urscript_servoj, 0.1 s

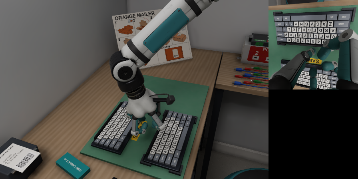R joints -39 72 59 -1 69 -3, 524 373 86, -25 -24 -94, 69 63 -34, 20, tips 0 0 147, 26 -8 108, 16 22 109, -16 21 109, -26 -8 109. Torso joints 865. Camera 269 909 625, 43 -71 -55, -87 -49 -4
servoj([-0.6840, 1.2650, 1.0243, -0.0238, 1.2005, -0.0455])
rq_move(223)
set_thumb([0.000, 0.000, 0.147])
set_index([0.026, -0.008, 0.108])
set_middle([0.016, 0.022, 0.109])
set_ring([-0.016, 0.021, 0.109])
set_little([-0.026, -0.008, 0.109])
set_torso([0.865])

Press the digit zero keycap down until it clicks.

servoj([-0.6497, 1.2302, 1.1289, -0.0368, 1.1294, -0.0706])
set_thumb([0.000, 0.000, 0.146])
set_middle([0.016, 0.022, 0.108])
set_ring([-0.016, 0.021, 0.108])
